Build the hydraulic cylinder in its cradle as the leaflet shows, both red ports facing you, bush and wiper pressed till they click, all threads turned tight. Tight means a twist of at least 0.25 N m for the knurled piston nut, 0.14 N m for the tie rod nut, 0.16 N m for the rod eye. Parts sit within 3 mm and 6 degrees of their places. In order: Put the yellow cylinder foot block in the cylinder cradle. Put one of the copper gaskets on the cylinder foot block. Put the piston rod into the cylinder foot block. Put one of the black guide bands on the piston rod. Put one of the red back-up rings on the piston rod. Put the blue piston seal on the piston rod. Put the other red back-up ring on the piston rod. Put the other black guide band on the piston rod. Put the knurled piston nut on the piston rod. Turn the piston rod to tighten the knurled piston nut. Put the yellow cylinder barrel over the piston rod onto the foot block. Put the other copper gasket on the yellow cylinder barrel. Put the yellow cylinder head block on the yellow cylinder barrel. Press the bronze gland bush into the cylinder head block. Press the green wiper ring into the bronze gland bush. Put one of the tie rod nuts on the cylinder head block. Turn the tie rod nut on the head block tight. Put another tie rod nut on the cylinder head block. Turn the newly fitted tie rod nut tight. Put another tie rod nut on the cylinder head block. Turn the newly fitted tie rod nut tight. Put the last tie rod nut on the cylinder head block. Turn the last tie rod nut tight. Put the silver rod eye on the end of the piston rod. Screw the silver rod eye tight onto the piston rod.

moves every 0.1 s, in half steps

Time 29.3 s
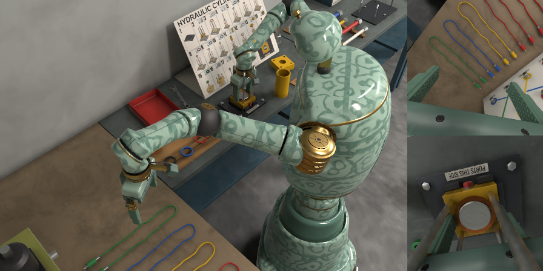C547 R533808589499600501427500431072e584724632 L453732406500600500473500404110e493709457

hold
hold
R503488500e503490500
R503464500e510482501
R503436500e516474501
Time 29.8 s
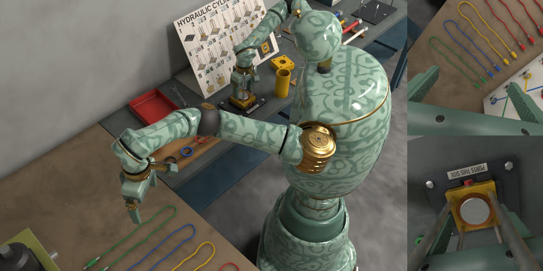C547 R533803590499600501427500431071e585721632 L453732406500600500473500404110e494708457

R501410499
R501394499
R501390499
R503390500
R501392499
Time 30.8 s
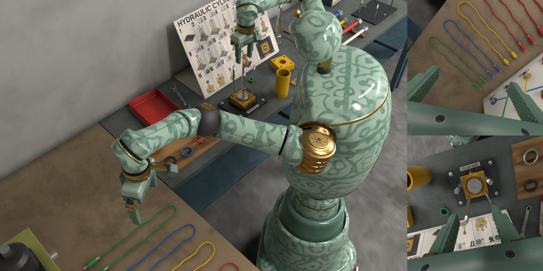C547 R532761595497600495423495436052e596709632 L453732406500600500473500404110e493708457

R507512596474530517500
R518512617475532524500
R528512623483530525500
R536510623491526524500
R543508624499526521500e571562476
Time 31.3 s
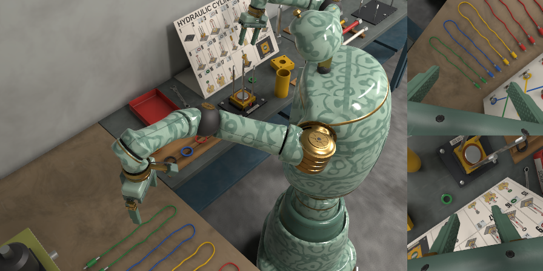C547 R539764627473594481413468462052e622729631 L453732406500600500473500404110e493709457

R552504624506524517500e558554475
R557500624513522512500e546540477
R563496623519520506500e536520482
R566492623521518503500e525508488
R566488623524514498500e514498494
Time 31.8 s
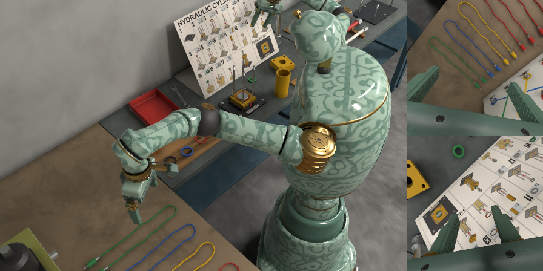C547 R555764660463593499410464474052e633738626 L453732406500600500473500404110e493709457

R567486625527514492500e501488501
R569482623526512489500e495480506
R569480623528510485500e489474509
R567482622527510479500e477472514
R566488620527508473500e468470517
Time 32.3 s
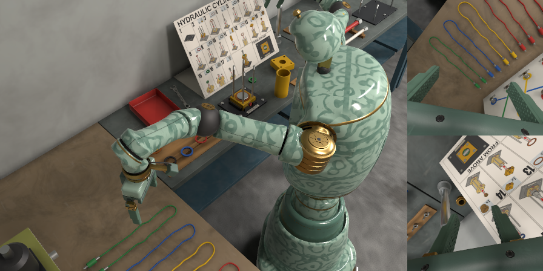C547 R574760694477594524404483476052e631733627 L453732406500600500473500404110e493709457

R558496600523506472500e467472516
R545508566515504475500e474482511
R528508537509502484500
R513504515
R502500504503500497500
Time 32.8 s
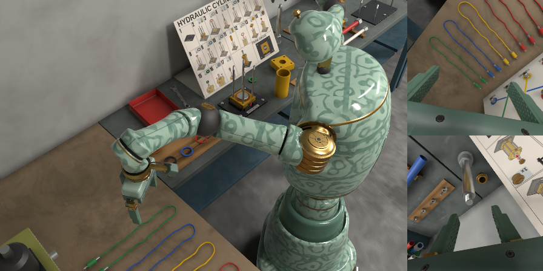C547 R583761707492594533403499478052e626729630 L453732406500600500473500404110e493709457

hold
hold
hold
hold
R499496499
hold
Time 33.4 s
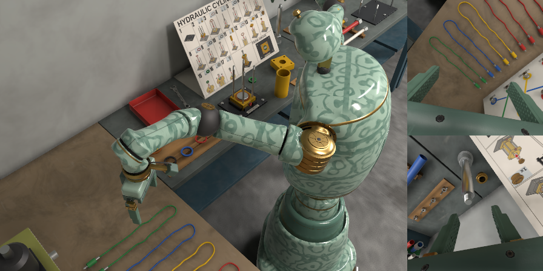C547 R582761707492594533403500478052e625728630 L453732406500600500473500404110e493709457

hold
R501500499
hold
R503502497
R508512491501500499500
R514528485503500497500
R512550490
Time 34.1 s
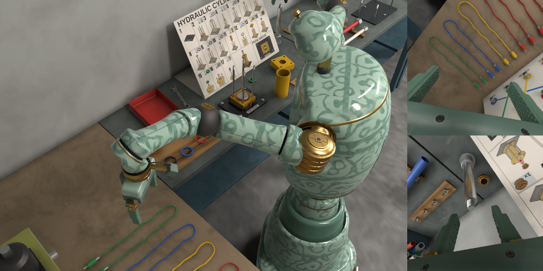C547 R583764705493594534403501477052e629730629 L453732406500600500473500404110e493709457

R506566497
R500568500
R501560501e503518497
R503542500500500500500
R501524499
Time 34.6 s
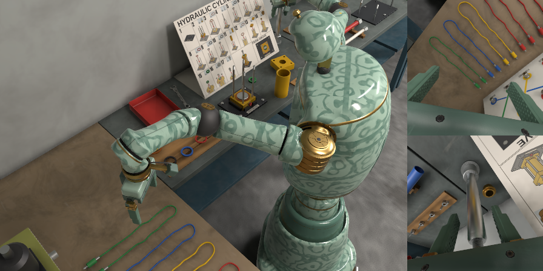C547 R584780705494594534403502477052e631734627 L453732406500600500473500404110e493709457

hold
hold
hold
R500500500500500500460
R500500500500500500460
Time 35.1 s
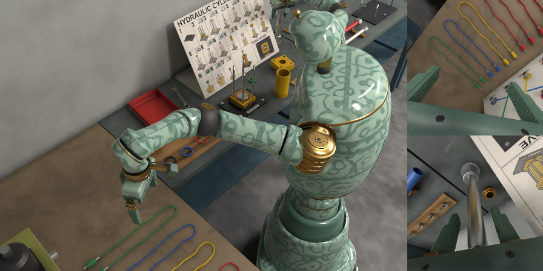C547 R584782705494594534403502477034e631734627 L453732406500600500473500404110e493709457

R500498500500500500466
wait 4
R503498500
hold
hold
R503498500
hold
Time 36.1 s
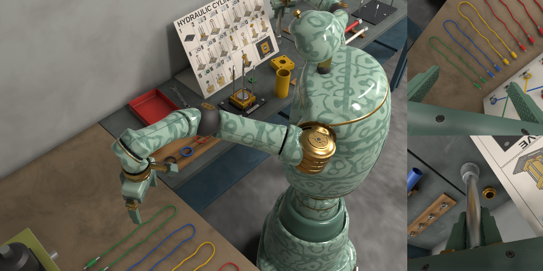C547 R584782705493594534403501477021e631734627 L453732406500600500473500404110e493709457

hold
R503470500
R511446494
R539440473501492501500
R566444446501482501500e569524460
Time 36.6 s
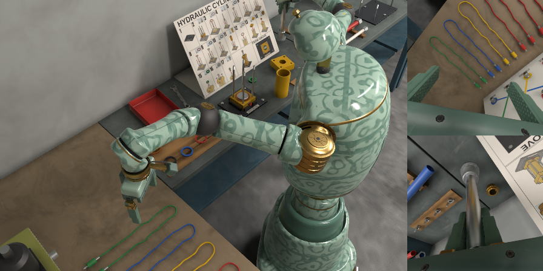C547 R590773701493594534404503474021e634734626 L453732407500600500473500404110e493709457

R535444421501464501500
R480442403503446503500
R443440396501438501500
R432438394500438500500e514494491
R431438395500438500500
